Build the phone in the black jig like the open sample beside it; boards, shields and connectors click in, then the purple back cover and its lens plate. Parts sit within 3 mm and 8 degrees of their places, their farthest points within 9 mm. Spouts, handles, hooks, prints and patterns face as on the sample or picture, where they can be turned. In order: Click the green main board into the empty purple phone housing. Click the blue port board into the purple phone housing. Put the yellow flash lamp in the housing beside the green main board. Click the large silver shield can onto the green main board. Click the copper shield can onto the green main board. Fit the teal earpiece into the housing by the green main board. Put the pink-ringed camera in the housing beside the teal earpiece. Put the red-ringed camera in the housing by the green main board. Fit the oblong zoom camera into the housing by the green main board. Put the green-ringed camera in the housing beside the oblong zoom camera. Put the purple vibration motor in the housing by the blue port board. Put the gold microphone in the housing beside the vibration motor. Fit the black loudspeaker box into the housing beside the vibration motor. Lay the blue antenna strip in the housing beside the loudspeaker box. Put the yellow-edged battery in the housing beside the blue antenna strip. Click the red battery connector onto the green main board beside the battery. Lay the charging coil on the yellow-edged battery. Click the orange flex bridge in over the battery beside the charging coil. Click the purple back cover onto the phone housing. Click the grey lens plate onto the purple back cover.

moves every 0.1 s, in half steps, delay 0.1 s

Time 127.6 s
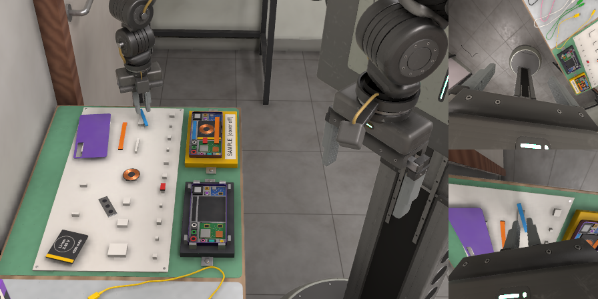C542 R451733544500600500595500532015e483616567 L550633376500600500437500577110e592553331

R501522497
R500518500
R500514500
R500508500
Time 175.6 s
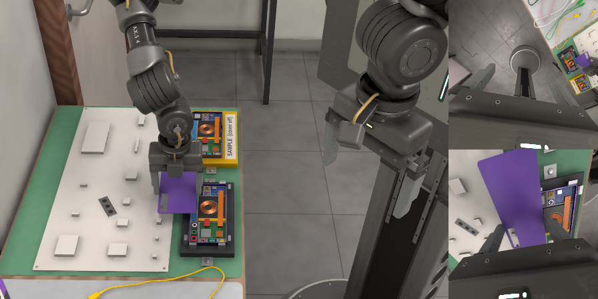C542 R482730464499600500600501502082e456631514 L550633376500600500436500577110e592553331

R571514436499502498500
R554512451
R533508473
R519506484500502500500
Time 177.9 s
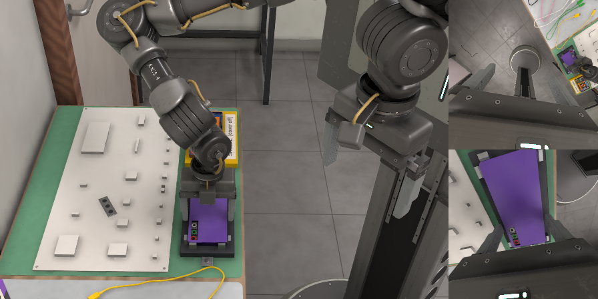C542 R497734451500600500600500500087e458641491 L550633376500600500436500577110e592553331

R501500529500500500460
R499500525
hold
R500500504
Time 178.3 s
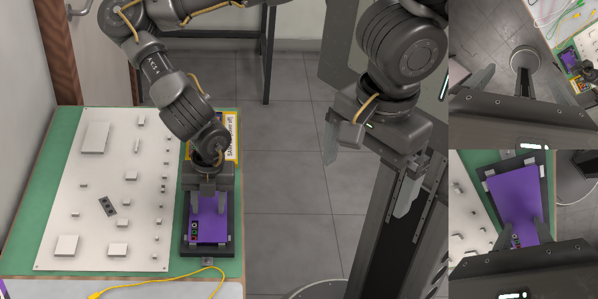C542 R497734456500600499600500500045e457640495 L550633376500600500437500577110e592553331

hold
hold
hold
hold
R500502500
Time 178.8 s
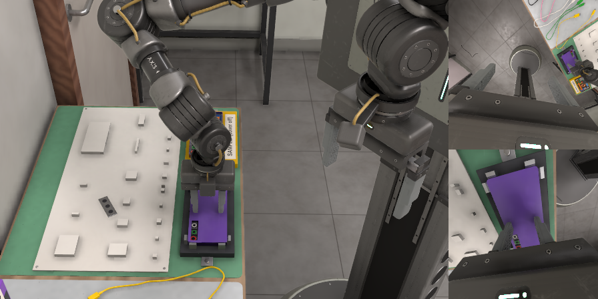C542 R497734456500600500600500500045e457640496 L550633376500600500436500577110e592553331

R502506499
R502510499
R502510499
R500512500
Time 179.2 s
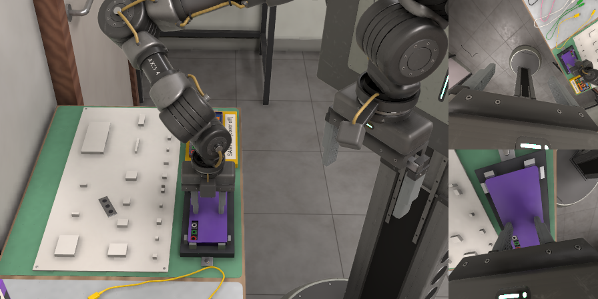C542 R497735456500600500600500500045e458641496 L550633376500600500436500577110e592553331

R500518500
R500522500
R500528500
R500530500502502499500
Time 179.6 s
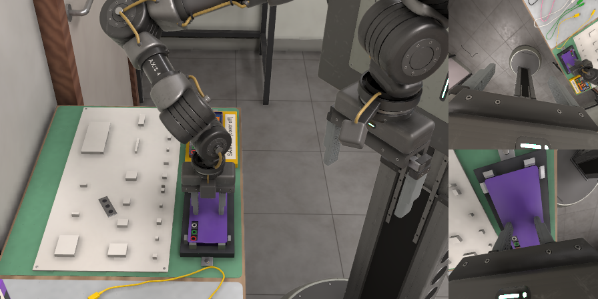C542 R497735456500600499600500500044e458641496 L551633376500600500437500577110e592553331

hold
hold
R500522500e500508500
R500514500
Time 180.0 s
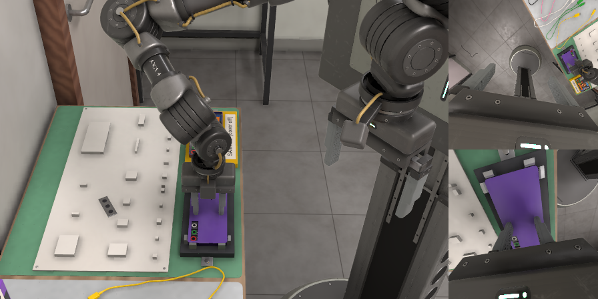C542 R497735456500600500600500500044e458642496 L551633376500600500437500577110e592553331

R500504500
R498492501500500500485
R486484503500496500500
R467478505500492500500
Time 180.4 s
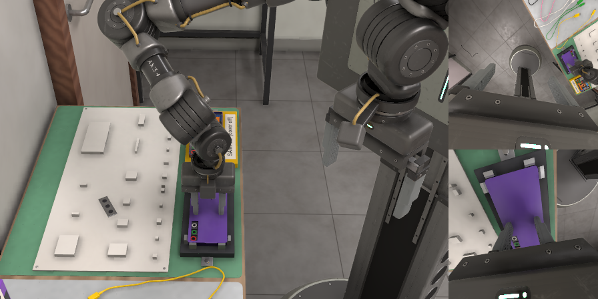C542 R497735456500600500600500500045e457641495 L550633376500600500436500577110e592553331

R438480510500486500500
R413484513500478500500
R389490519500472500500
R375494518498468501500e497460557
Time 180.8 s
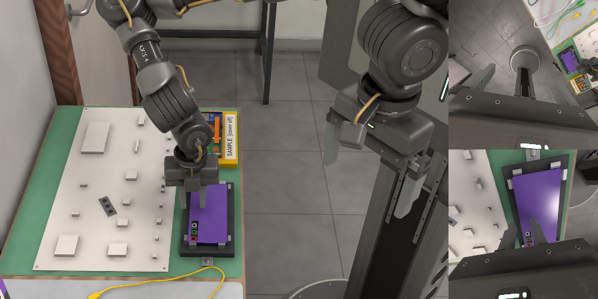C542 R486731457500600501600500510029e456635503 L550633376500600500436500577110e592553331

R372500520498468501500
R374504519500468500500
R382510518500468500500
R390514516500470500500
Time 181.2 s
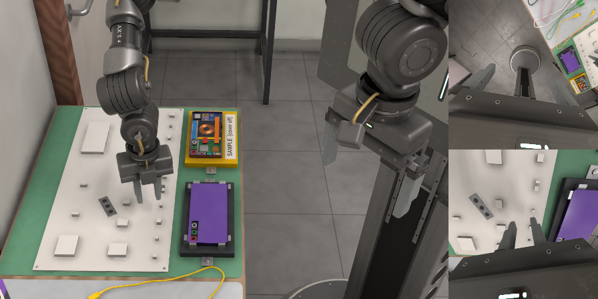C542 R461731461500600500595500531029e455628512 L550633376500600500436500577110e592553331

R411516514501476502500
R432514511499482503500
R458510505499488503500
R479506503500494500500
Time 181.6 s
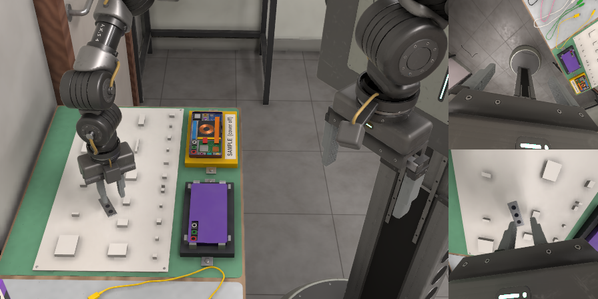C542 R442734464500600500588500547029e455628511 L550633376500600500437500577110e592553331

R494502501
hold
hold
hold
hold
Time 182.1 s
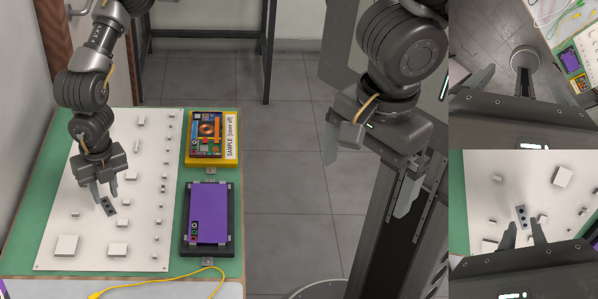C542 R439734465500600500587500549029e455628511 L550633376500600500437500577110e592553331

R502508499
R501516497500498500500
R501524497
R499526498
R500524500
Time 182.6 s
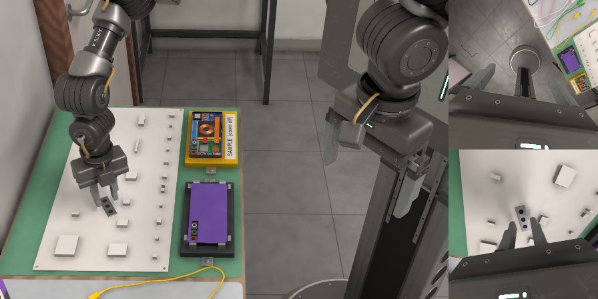C542 R439737464500600500587500550029e455630510 L550633376500600500437500577110e592553331

R500518500
R500510500
hold
R502502499
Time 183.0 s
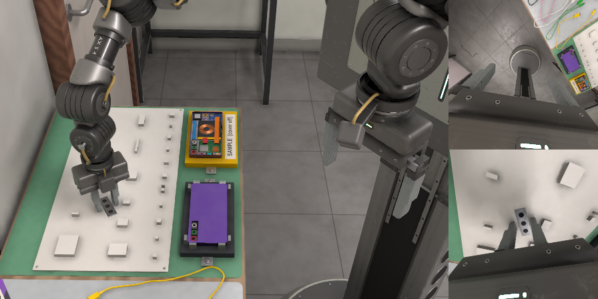C542 R439741464500600500587500550029e456632508 L550633376500600500437500577110e592553331

hold
hold
hold
R500500500500500500489
hold
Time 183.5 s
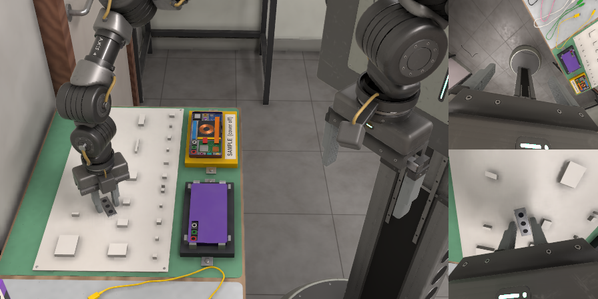C542 R439741464500600500587500550029e456633508 L550633376500600500436500577110e592553331

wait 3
R500500500500500500497
hold
hold
R501492502e497492499
R501486502e497484504
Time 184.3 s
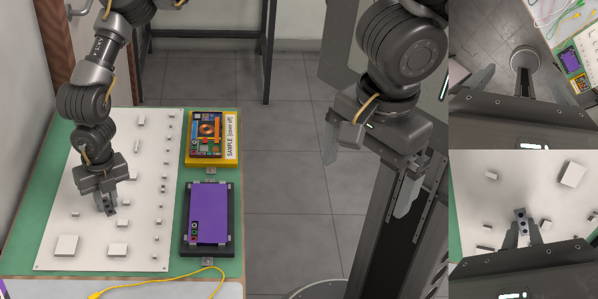C542 R439741464500600500587500550021e456633508 L550633376500600500436500577110e592553331

R500476500
R502472499
R513468494501504502500
R530466488500508500500
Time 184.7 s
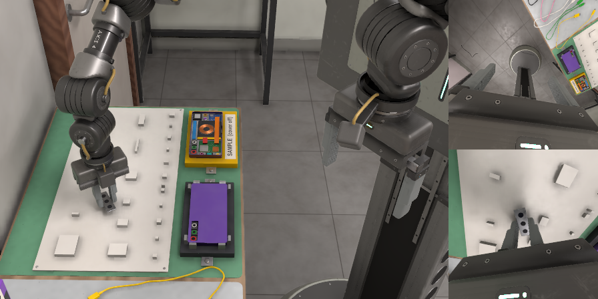C542 R439736464500600500587500550021e455629509 L550633376500600500436500577110e592553331

R555468476500516500500
R576472465500524500500
R597480457500528500500
R606490453500530500500e498510463
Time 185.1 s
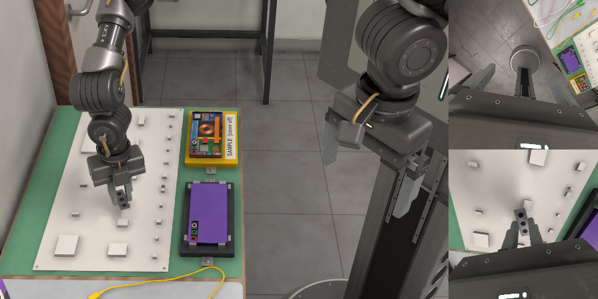C542 R451730459500600500592500538021e455627510 L550633376500600500437500577110e592553331

R612498452500532500500
R610504451500534500500
R605512455501532497500
R595514458499530498500
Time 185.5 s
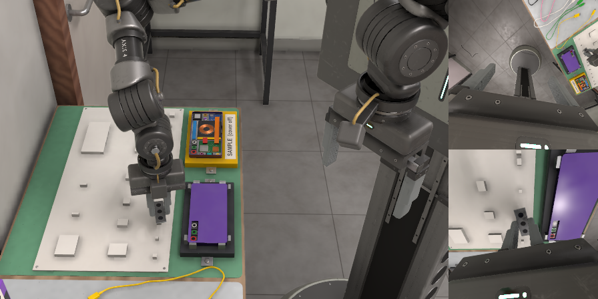C542 R473730449499600500599501517021e455631501 L550633376500600500436500577110e592553331

R579516466500524500500
R560512473500518500500
R539510483499512498500
R521506492e504504480
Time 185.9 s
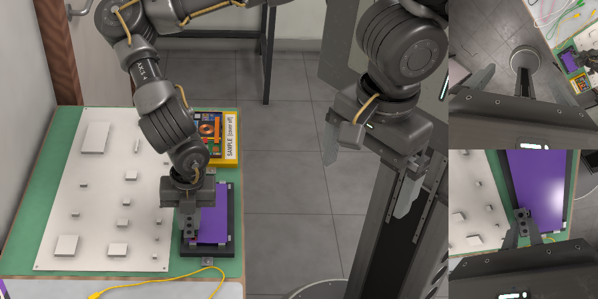C542 R488733442499600500600501502021e457638489 L550633376500600500437500577110e592553331

R508502498e501498488
R502500499500500500500
hold
R500500500
hold
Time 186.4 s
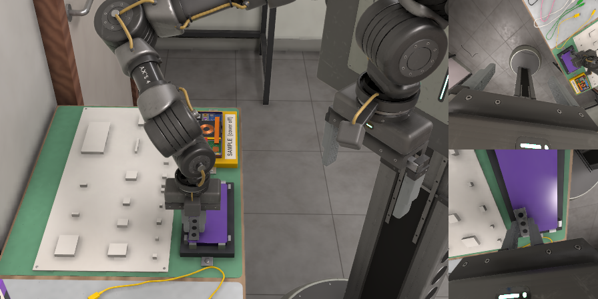C542 R490734442500600500600500500021e457639487 L550633376500600500437500577110e592553331

hold
R500502500
R500502500500502500500
R500504500
R500504500
hold
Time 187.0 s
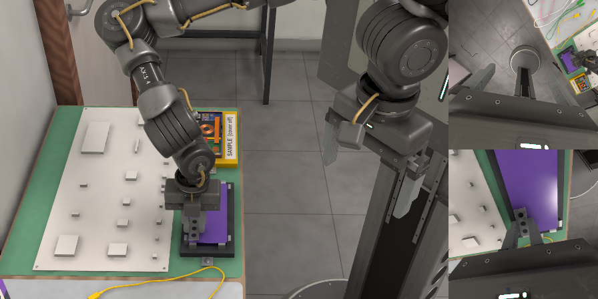C542 R490734442500600500600500499021e458639487 L550633376500600500436500577110e592553331

R500500500500500500505
R500500500
hold
hold
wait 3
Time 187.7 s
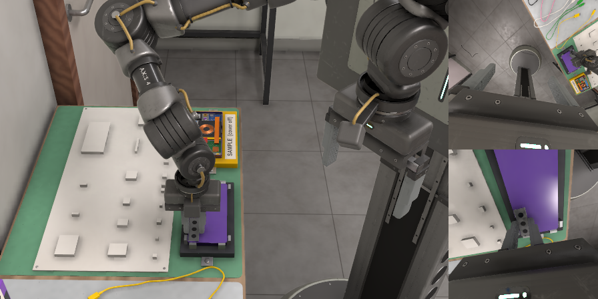C542 R490734442500600500600500499026e458639487 L550633376500600500436500577110e592553331

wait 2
R500494500
R500490500500500500474
R500490500
hold
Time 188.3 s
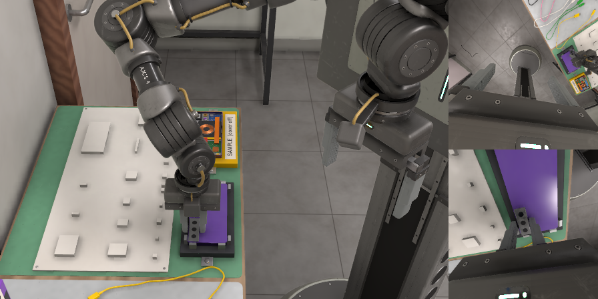C542 R490734442500600500600500499026e457639487 L550633376500600500437500577110e592553331

hold
hold
hold
hold
